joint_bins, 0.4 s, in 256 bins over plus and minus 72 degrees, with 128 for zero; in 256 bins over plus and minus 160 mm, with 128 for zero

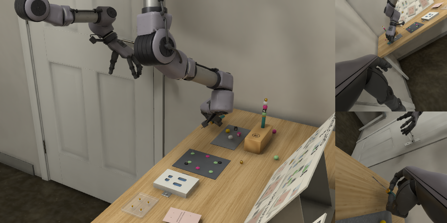R joints -21 17 84 86 -48 -133, 295 -242 27, 53 10 -84, 13 97 20, 1, tips 15 34 108, 22 56 109, 5 45 63, -12 43 56, -28 39 51. L joints -43 -6 126 31 -68 -73, 161 156 136, 0 0 -100, -50 86 0, 96, tips 15 12 123, 26 -105 124, 5 -106 125, -16 -106 122, -40 -102 103. Torso joints 687. Base. Camera -699 -1166 699, 58 70 -42, 77 -64 1

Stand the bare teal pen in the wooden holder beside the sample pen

120 137 150 129 133 183 0 128 130 128 128 127 127 128 128 129 128 128 129 128 128 129 128 128 128 128 128 128 255 128 128 128 128 128 128 128 128 128 128 128 128 128 128 128 128 128 128 128
